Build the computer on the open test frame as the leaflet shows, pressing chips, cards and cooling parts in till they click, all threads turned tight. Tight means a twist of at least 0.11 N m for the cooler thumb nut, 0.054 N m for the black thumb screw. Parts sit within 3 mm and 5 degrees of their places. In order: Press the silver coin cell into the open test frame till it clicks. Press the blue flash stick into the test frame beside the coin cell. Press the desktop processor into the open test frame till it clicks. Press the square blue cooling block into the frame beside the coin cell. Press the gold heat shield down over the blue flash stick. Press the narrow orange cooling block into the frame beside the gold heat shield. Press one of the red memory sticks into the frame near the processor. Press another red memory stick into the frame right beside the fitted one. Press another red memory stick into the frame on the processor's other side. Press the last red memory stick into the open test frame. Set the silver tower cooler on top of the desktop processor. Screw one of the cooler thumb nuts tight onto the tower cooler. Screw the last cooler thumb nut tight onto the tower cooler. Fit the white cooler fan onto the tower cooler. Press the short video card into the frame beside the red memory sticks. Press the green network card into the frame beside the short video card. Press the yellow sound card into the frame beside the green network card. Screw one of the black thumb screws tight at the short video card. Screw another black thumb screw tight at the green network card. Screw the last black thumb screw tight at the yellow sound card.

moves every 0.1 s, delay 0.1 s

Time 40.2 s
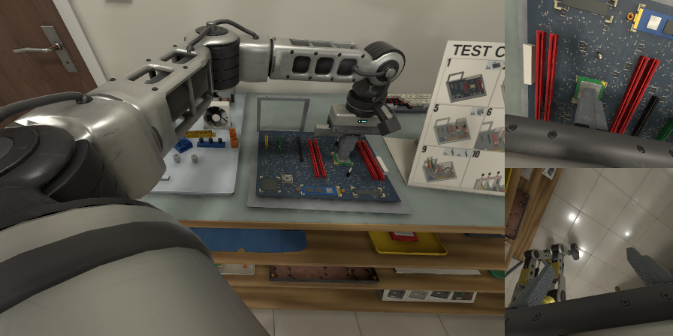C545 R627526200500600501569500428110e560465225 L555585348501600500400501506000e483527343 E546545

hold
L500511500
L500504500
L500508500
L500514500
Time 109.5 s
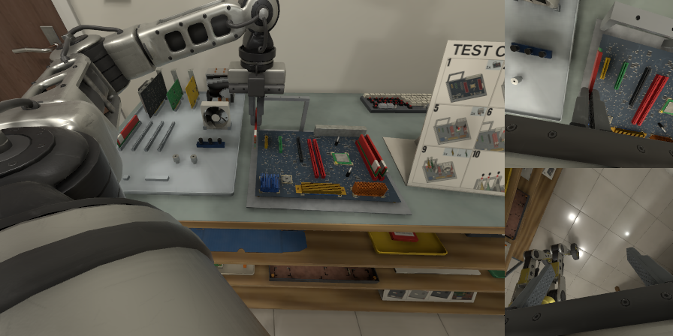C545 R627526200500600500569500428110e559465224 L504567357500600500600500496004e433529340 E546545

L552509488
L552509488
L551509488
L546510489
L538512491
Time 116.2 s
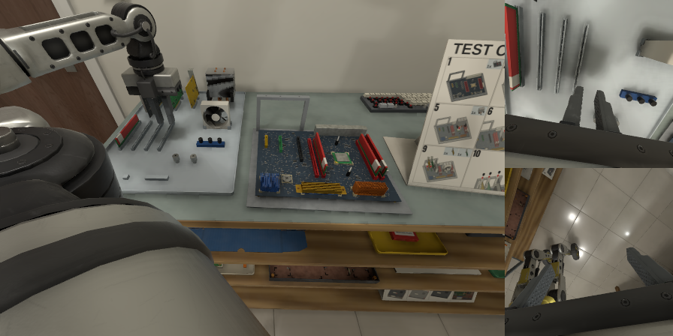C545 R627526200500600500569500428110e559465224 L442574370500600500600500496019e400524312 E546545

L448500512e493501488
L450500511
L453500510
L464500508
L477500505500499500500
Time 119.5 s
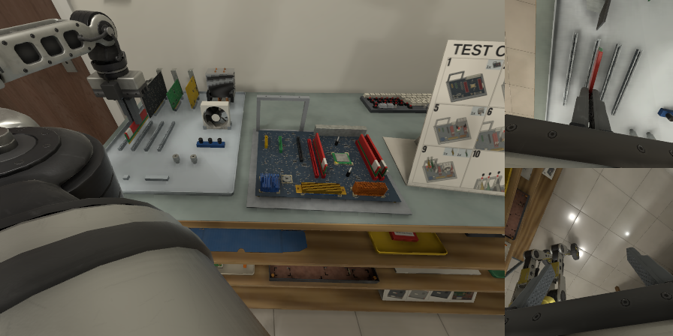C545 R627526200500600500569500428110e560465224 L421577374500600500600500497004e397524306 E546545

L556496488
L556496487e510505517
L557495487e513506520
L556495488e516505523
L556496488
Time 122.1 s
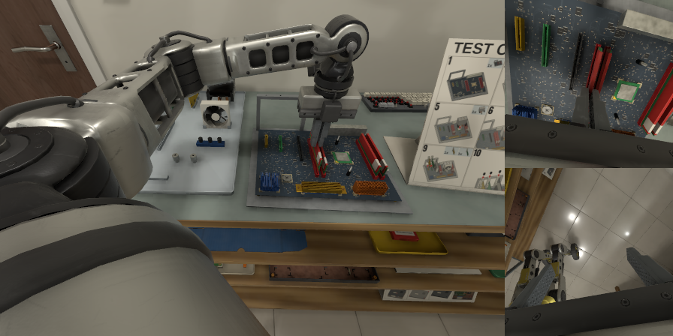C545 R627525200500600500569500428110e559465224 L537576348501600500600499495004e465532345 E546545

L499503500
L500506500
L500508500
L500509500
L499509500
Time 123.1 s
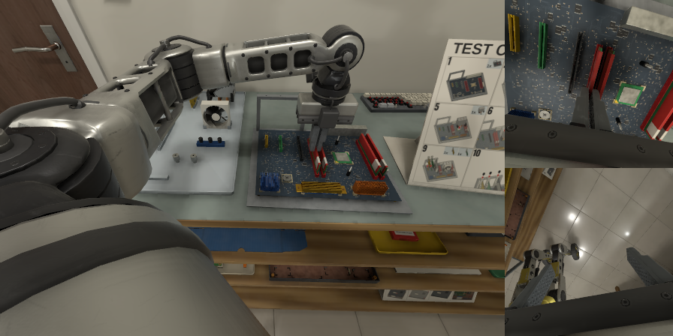C545 R627525200500600500569500428110e560465224 L537579349501600500600499495004e465533346 E546545

L500511500
L499514500
L499517500
L499519500
L499520500
L499519500
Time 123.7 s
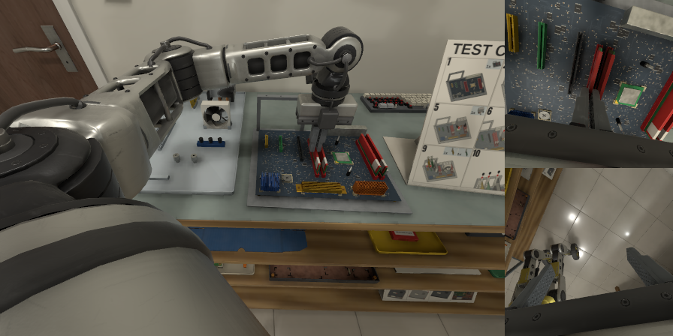C545 R627525200500600501569500428110e560465225 L537580349502600500600498495004e465534346 E546545

L499513500
L499507500
L499502500500500499500
L499498500500500497500
L499497500
L499497500500500499500
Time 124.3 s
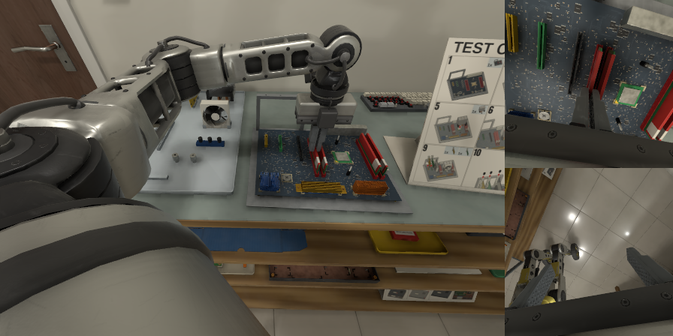C545 R627525200500600500569500428110e559465224 L536579348503600500600497495004e463534345 E546545

hold
hold
L499497500500500500510
L499497500500500500505
hold
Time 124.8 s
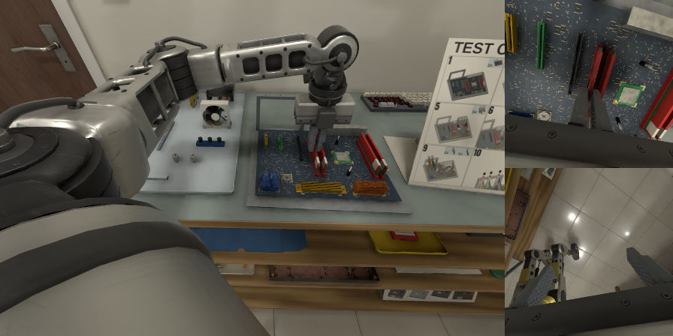C545 R627525200500600500569500428110e559465224 L536579348504600500600496495014e462534345 E546545

hold
hold
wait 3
L500496500
L500492500
L500493500
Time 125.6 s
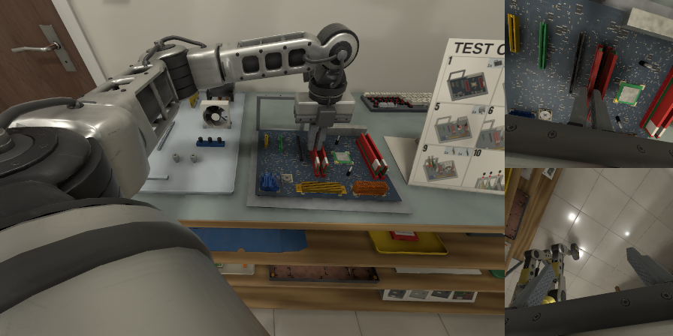C545 R627525200500600500569500428110e559465224 L536578348504600500600496495007e462533345 E546545

L501497500500500501522
L505500500500500503500
L508500500500500504500
L506500499
L502501500
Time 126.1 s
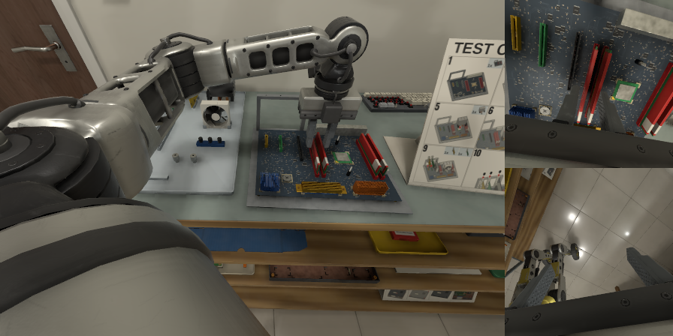C545 R627525200500600500569500428110e559465224 L538576348502600500600498495029e466532345 E546545

L500505500
L500509500
hold
hold
L500500500
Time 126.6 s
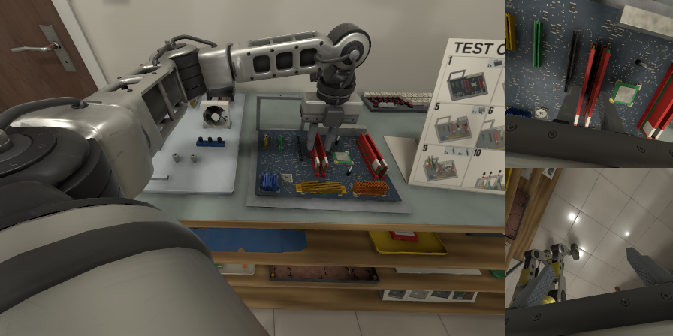C545 R627525200500600500569500428110e559465224 L538578348500600500600500495029e467533345 E546545

L500500500500500500490
hold
hold
hold
L500500500500500500508
hold
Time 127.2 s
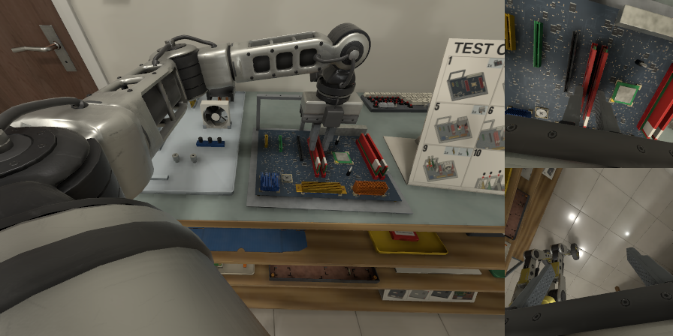C545 R627525200500600500569500428110e559465224 L539578348500600500600500495019e467533345 E546545

hold
hold
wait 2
L494497504501500500540
L486492509501500500540
L475486516502500500540
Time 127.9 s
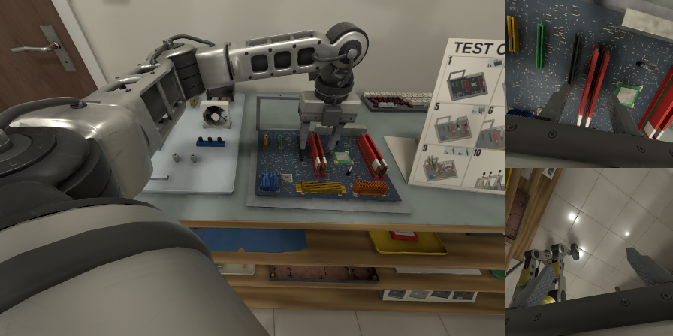C545 R627525200500600500569500428110e559465224 L537578349500600501600500495068e466533345 E546545

L466481521503500500538
L460479525503500500500
L457478528503499500500
L457478529503499500500
L458479530504500500500
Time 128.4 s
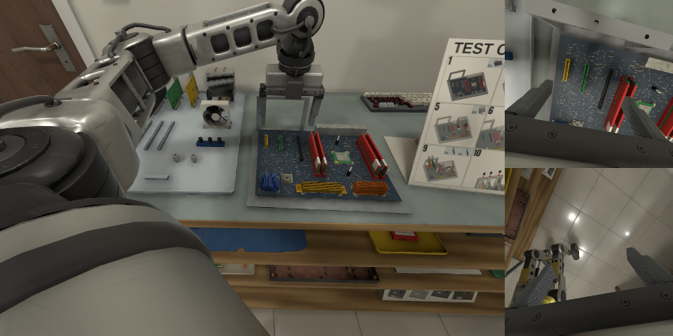C545 R627525200500600500569500428110e559465224 L520568360501600505600500495105e450529345 E546545

L458480531504500501500
L458481532504499501500e475492492
L459484534504499500500e477493492
L459487536504500500500
L460491537504500500500
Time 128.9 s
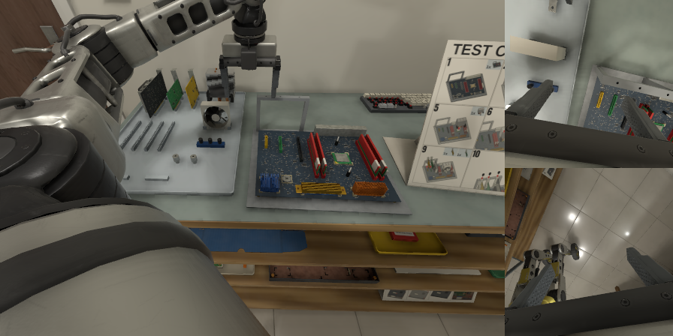C545 R627526200500600500569500428110e559465224 L495558379501599513600500496105e435526341 E546545

L461493539504500500500
L464495542504499500500
L467495545504499500500
L473494548504500500500
L479494549504500500500
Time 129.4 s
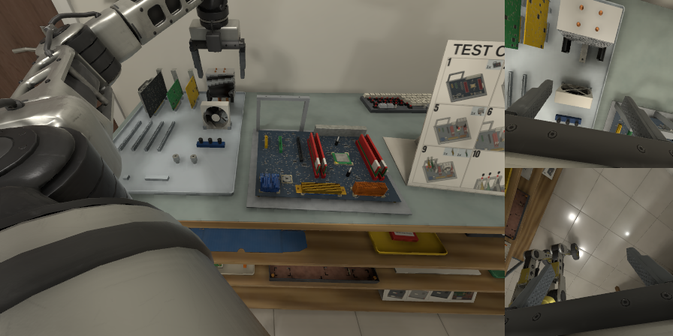C545 R627526200500600500569500428110e560465224 L476555401501598519600500497105e431526339 E546545

L489495548505500500500
L498495546505500500500
L503496537
L505497526503499501500
L505498515
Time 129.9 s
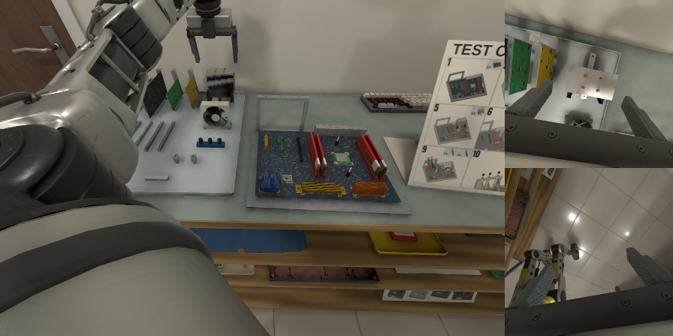C545 R627526200500600500569500428110e559465224 L472552423501597524600499497105e448521344 E546545

hold
hold
hold
hold
hold
L500505500
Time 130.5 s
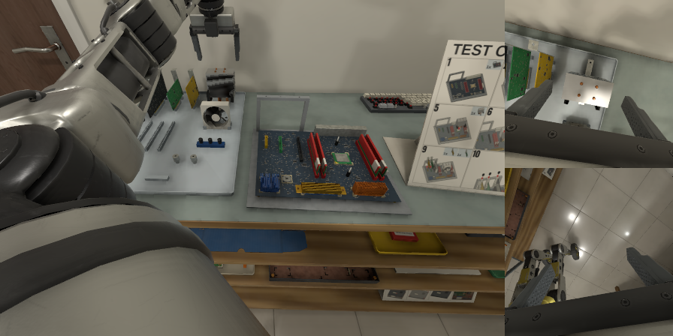C545 R627526200500600500569500428110e559465224 L473552426501597526600500497105e455519345 E546545

L500512500
L500521501
L501526501
L501528500
L501526499
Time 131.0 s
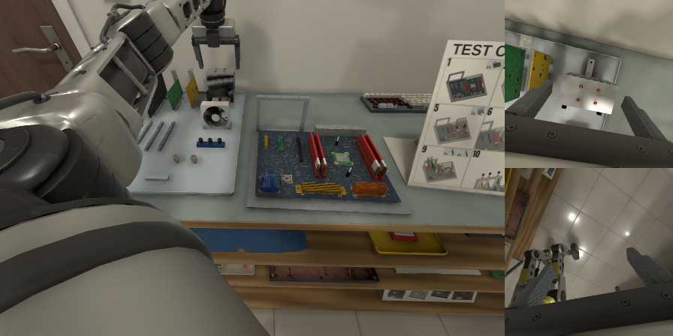C545 R627526200500600500569500428110e559465224 L473558426500597526600500497105e452523345 E546545

L500519500
L500512500
L500505500
hold
L500500500
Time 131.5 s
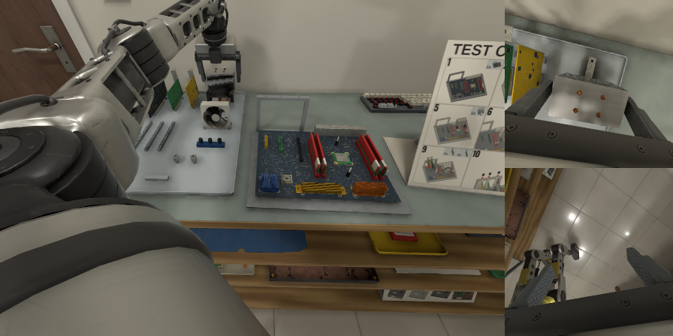C545 R627526200500600500569500428110e559465224 L473569426501597526600500497105e449528344 E546545

L500500500500500500460
L500500500500501500460
L500500500500500500460
L500500500500500500490
L500500500500500500490
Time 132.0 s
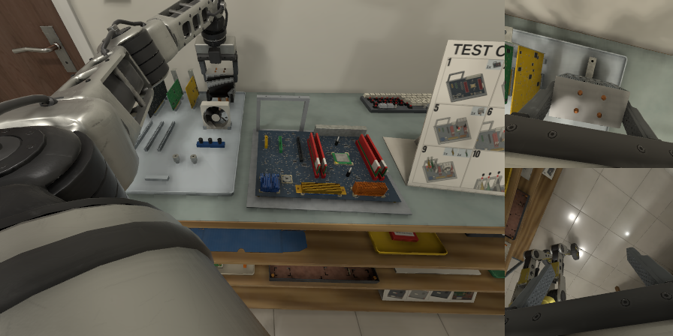C545 R627526200500600500569500428110e559465224 L473569426501597526600500497088e449528344 E546545

L500500500500500500490
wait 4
L500496500
L500490499
L500478493
L500468485
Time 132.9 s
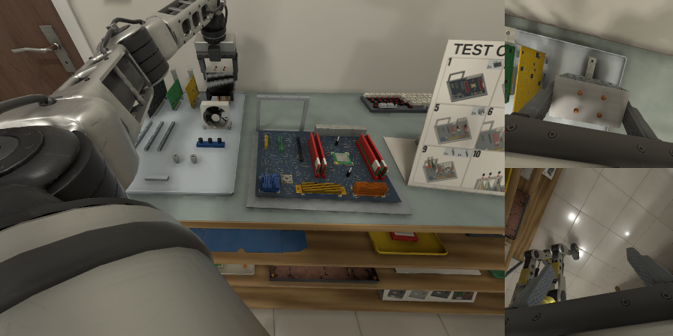C546 R627526200500600500569500428110e559465224 L473567426501597526600500497088e449527344 E546545

L499462474
L500461465
L503465457
L508471452499501500500
L513480449
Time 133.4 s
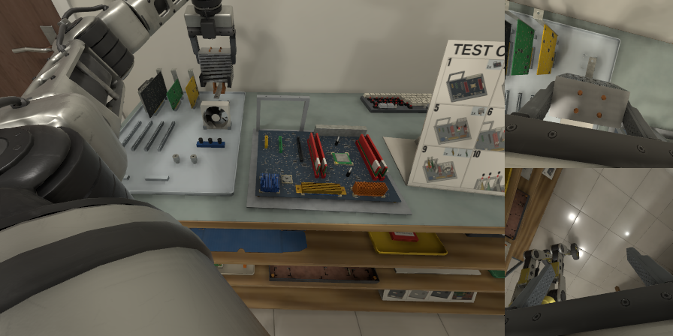C545 R627526200500600500569500428110e560465224 L473548409501596527600500497088e436524341 E546545

L519485449
L525488450e491497495
L530489451
L535489454
L539490458
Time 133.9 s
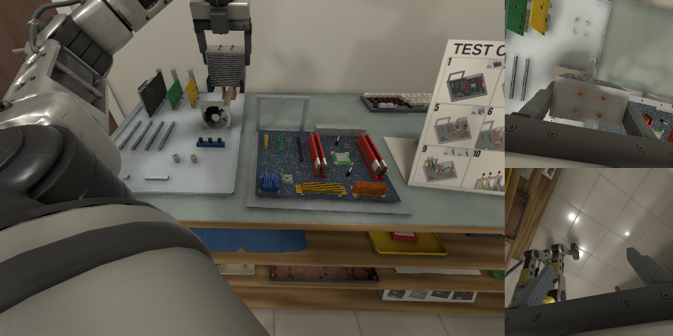C545 R627526200500600500569500428110e559465224 L485541383500597526600501496088e429523338 E546545

L543492461500501499500e524491509
L546494463e526485508
L548498467e529480507
L549503470e530477505
L549510473e533480504
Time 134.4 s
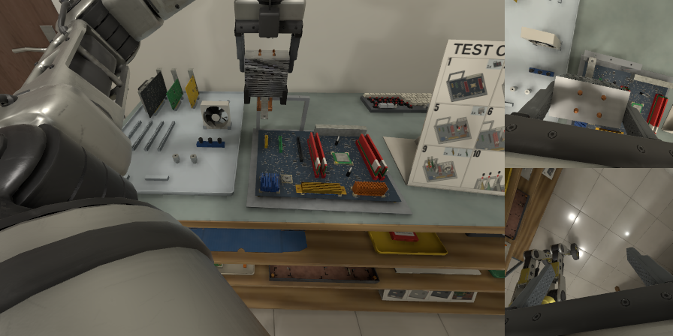C545 R627526200500600500569500428110e559465224 L509539364501597526600500496088e441518342 E546545

L548515475e537488504
L549517477
L550518479
L550518480500501500500
L550519482
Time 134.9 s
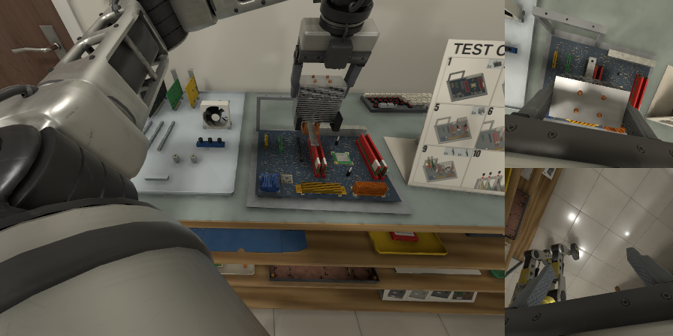C545 R627526200500600500569500428110e559465224 L535548351501597526600500495088e462512344 E546545

L545519485
L538518488
L525515492
L513510496
L504504499
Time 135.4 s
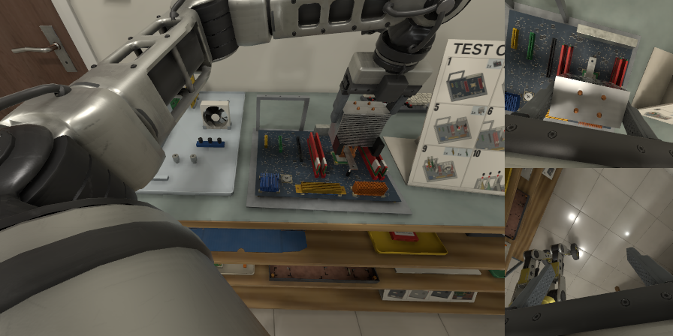C545 R627526200500600500569500428110e559465224 L554557345501597526600500495088e482514341 E546545

hold
L500499499
hold
L500499500
L500499504
L500500507
L500501509
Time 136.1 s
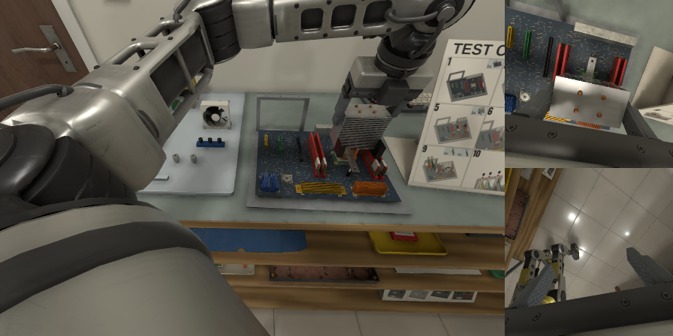C545 R627526200500600500569500428110e559465224 L555558345501597526600500495088e483515341 E546545

L500501508
L500502505
L500503501
L500507500
L500509500
